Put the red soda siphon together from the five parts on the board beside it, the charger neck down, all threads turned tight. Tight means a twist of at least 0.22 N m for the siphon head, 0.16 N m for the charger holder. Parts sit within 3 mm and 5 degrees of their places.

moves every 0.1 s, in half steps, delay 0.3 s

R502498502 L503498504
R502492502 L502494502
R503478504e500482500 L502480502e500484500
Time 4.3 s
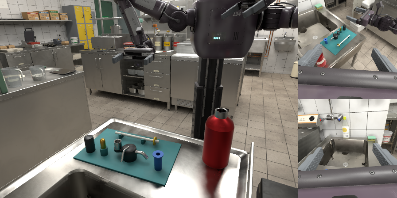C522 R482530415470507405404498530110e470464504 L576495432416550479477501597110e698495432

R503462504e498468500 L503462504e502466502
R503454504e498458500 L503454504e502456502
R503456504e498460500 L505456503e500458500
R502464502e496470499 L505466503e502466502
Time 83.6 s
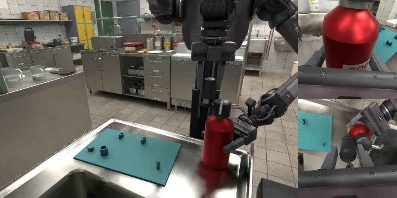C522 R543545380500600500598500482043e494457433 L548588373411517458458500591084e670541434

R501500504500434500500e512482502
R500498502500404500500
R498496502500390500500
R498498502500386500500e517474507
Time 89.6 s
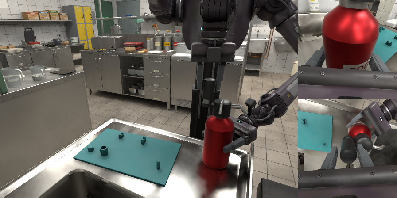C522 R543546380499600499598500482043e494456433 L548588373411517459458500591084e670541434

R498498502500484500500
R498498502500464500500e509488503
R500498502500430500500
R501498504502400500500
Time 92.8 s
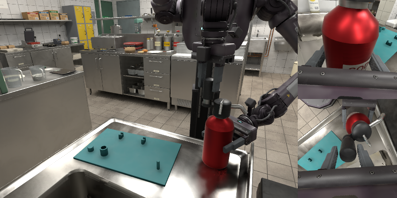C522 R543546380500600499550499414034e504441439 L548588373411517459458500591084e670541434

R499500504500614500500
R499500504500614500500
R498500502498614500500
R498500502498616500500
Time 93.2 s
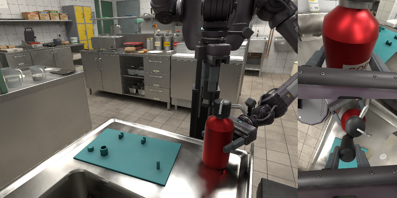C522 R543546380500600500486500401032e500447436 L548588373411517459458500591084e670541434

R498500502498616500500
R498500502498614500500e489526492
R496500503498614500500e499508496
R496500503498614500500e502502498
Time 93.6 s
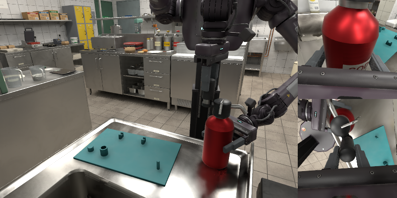C522 R543546380500600500415500447032e496453434 L548588373411517459458500591084e670541434

R498500502498614500500e504502497
R498500502498616502500e506502497
R496500503498616502500e506502497
R496500503500614502500e506498499
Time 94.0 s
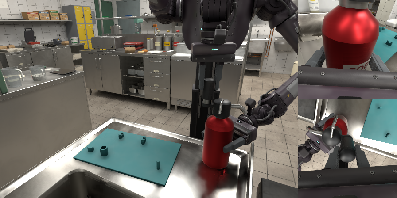C522 R543546380501600500405501531032e495455434 L548588373411517459458500591084e670541434

R496500503500614502500e506502497
R496500503500616502500e506502497
R496500503500616502500e503506495
R497500505500614502500e506502497
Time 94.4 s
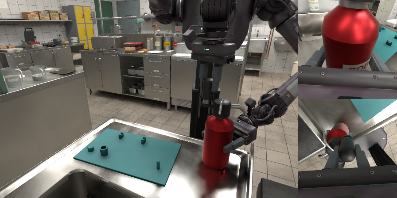C522 R543546380501600500463500593032e495455434 L548588373411517459458500591084e670541434

R497500505500614502500e506500497
R497500505500616502500e506502497
R497500505500616502500e508500497
R497500505500614502500e502504498
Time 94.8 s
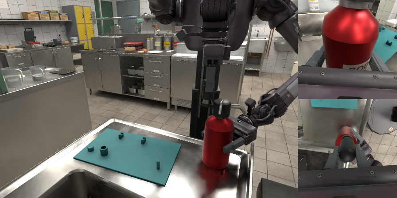C522 R543546380501600500547500588032e494455434 L548588373411517459458500591084e670541434

R497500505500614500500e506500497
R497500505500608500510
R497500505500576502500e503510493
R497500505500540502500
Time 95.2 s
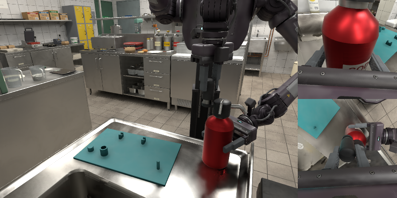C522 R543546380500600499598500520032e494455434 L548588373411517459458500591084e670541434

R499498504500516500500
R501498504
hold
hold
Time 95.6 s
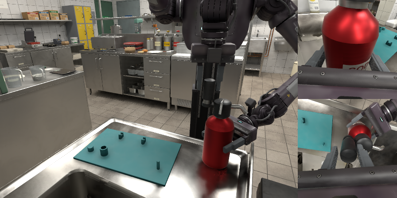C522 R543546380500600500598500482042e494456433 L548588373411517459458500591084e670541434

hold
hold
R498498502500484500500
R498498502500464500500
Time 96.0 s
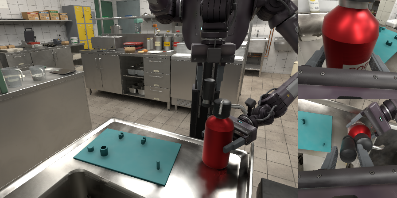C522 R543546380500600500598500482042e494456433 L548588373411517458458500591084e670541434

R501498504500432500500e512484502
R501498504500404500500
R499498504500392500500e517476505
R498500502500388500500
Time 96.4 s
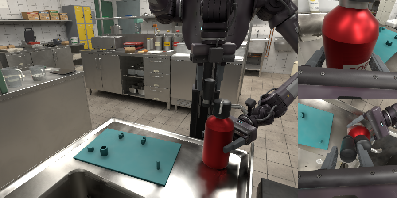C522 R543546380500600500599500511042e495454434 L548588373411517458458500591084e670541434

R498500502500388500500e521474507
R499498504500388500500
R499498504500390500500
R498498502500390500500e526476508
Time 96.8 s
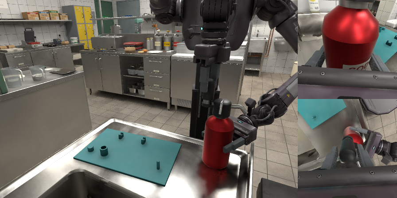C522 R543546380500600500558500581042e498449436 L548588373411517458458500591084e670541434

R498498502500388500500
R499498504500388500500e514490502
R499498504500388500500e501502496
R498500502500388500500e497508494
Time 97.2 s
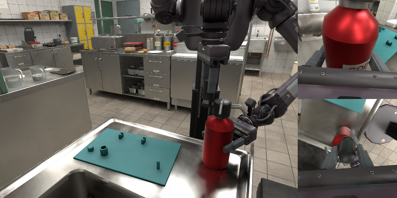C522 R543546380500600500477500597042e503443438 L548588373411517459458500591084e670541434

R498500502500390500500e499506496
R498498502500390500500e504502499
R500498502500388500500e504502499
R499498504500394500478e504502497
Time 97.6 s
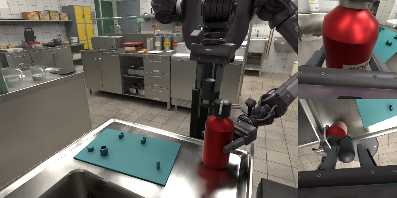C522 R543546380500600500412500547042e503443438 L548588373411517458458500591084e670541434

R499498504500426500500
R498498502500464500500
R500500502500500498500
R498500502500530498500
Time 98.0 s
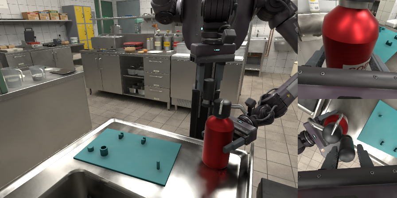C522 R543546380499600500403499477042e503442438 L548588373411517459458500591084e670541434

R496500503500564500500
R498500502500592500500
R498500502498602500500
R497500505498604500500
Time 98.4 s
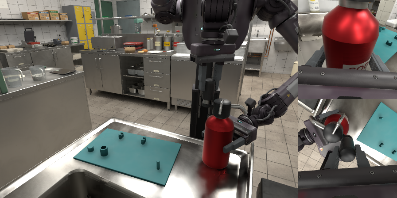C522 R543546380500600500400500497033e502444437 L548588373411517458458500591084e670541434

R496500503498604500500e486526490
R496500503500604500500
R498500502498606500500
R496500503498606502500e492526489
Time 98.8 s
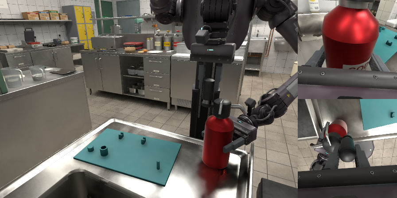C522 R543546380500600500427500568033e497450435 L548588373411517458458500591084e670541434

R496500503500606502500e497518492
R496500503498604500500e501506496
R497500505498604502500e504504497
R497500505500604502500e506500497
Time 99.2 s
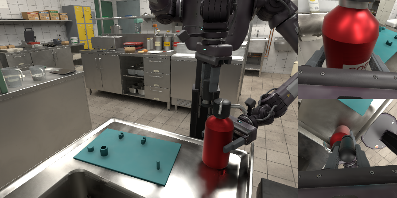C522 R543546380501600500499500600033e495455434 L548588373411517459458500591084e670541434

R496500503500604502500e508496499
R497500505500604502500e506500497
R497500505500596502500e506502497
R497500505500586502500e506498499
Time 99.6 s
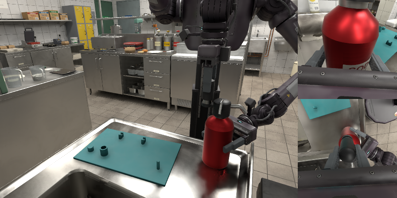C522 R543546380501600500570499571033e495455434 L548588373411517459458501591084e670541434

R497500505500576502500
R497500505500568502500
R497500505500554502500
R497500505500538502500
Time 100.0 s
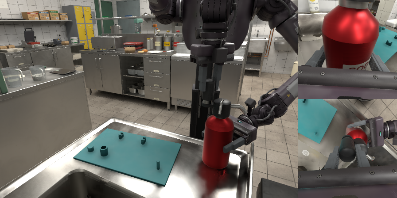C522 R543546380501600500599499512033e494456434 L548588373410517459458500591084e670541434

R497500505500522502500
Re508496499
hold
hold
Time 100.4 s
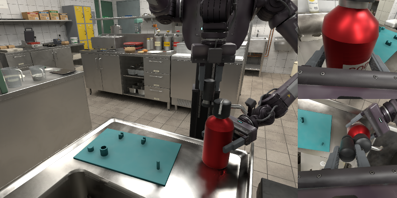C522 R543546380501600500599499483033e493458433 L548588373410517460459500591084e670541434

R497500505500502502524 L500498502500496500526
hold
hold
L500498502500498500500
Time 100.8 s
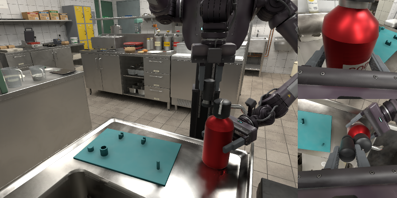C522 R543546380500600500599500484033e494457433 L548588373410517460459500591084e670541434

hold
hold
R501496504 L501498504
R501486504 L507496507
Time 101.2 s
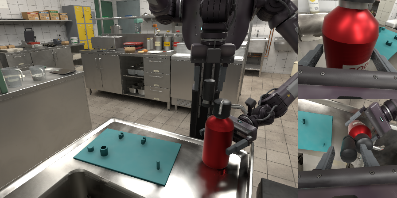C522 R543547380500600500598500482057e494457433 L548588373411517459458500591110e670541434

R498474502 L520494513
R498450502e510464513 L542490524
R499430506498498500500e512448522 L562486533
R499428518488486500500e487452534 L579478540
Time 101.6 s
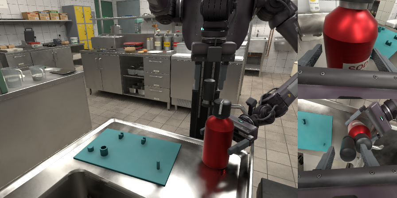C522 R543544380500600500598500482057e494456434 L551588374411517458458500591110e672540435

R495436531478472501500e461460547 L588470547
R488452542472462502500e446470553 L577446541
R487470547468456503500e436482557 L558420531
R489478544468456501500e438492556 L538402522
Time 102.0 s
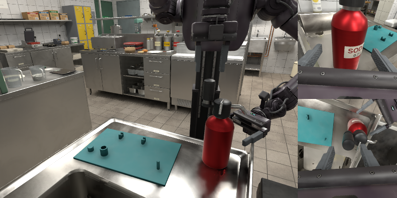C522 R543529383500600491600500493057e491445442 L568583382411517458458500591110e686529441

R492480540472460500500e441506550 L527398518
R494484529480472501500e457512535 L522408513
R497490519486482502500 L520422511
R499494508 L515444508
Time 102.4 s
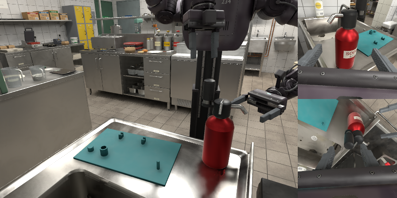C522 R541523393505595468597504525057e477443455 L578563387411517458458500591110e698510443

L507466507
L503484504
hold
hold
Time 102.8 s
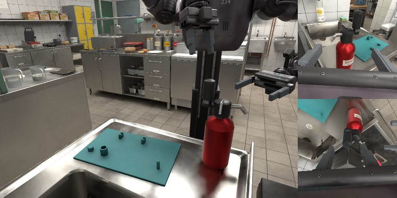C522 R541522395506593463594507533057e474444458 L581551389411517459458500591110e702497444

hold
R499498504
hold
hold
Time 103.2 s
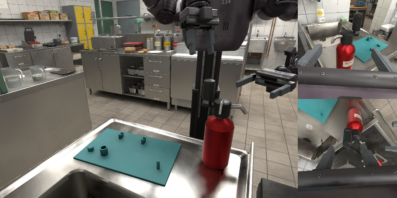C522 R541522395506593463594506532057e474444458 L582550389411517459458500591110e702497444

hold
hold
L499498504
hold
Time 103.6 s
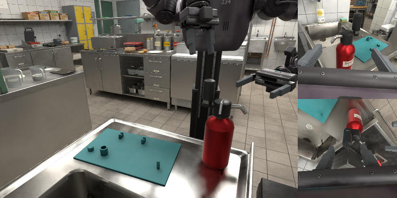C522 R541522395506593463594506532057e474444458 L582550389411517459458500591110e702497444

hold
hold
hold
hold
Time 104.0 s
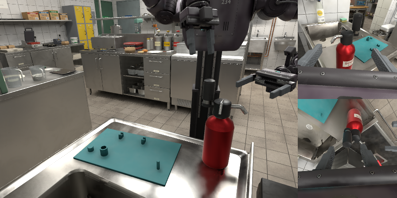C522 R541522395506593463594506532057e474444458 L582550389411517459458500591110e702497444

done
